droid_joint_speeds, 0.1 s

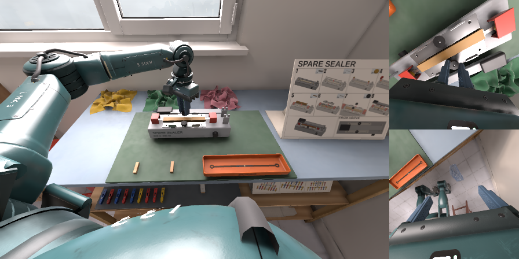R joints 143 70 -107 109 -61 115 -137, 337 -341 305, 0 1 -100, 0 -100 -1, 110. L joints 94 39 -91 86 -87 91 -156, 521 203 97, 0 0 -100, 40 92 0, 21. Torso joints 247. Base. Head 18 45. Camera 107 25 438, 67 22 -71, 31 -95 0

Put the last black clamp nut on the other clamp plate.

[0.00, 0.01, 0.00, 0.00, 0.00, 0.00, 0.00, 0.00, 0.00, 0.00, 0.00, -0.01, 0.00, 0.00, -0.03, 0.72, 0.000, 0.000, 0.000, 0.00, 0.00, 0.00]
